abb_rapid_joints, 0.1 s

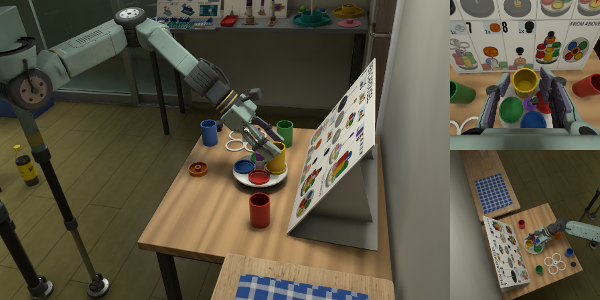R joints -55 99 97 111 122 46 -57, 864 -55 107, 70 -22 -67, -30 -96 1, 56. Torso joints 618. Camera 822 -896 662, -8 83 -56, 100 5 -7
MoveAbsJ [-55.0,99.3,97.1,111.2,122.5,46.1,-57.0], vmax, fine, tool0;
g_MoveTo 56.4;
Set_torso [617.9];

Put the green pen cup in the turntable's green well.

MoveAbsJ [-54.9,99.3,97.1,111.2,122.4,46.0,-57.0], vmax, fine, tool0;
g_MoveTo 56.5;
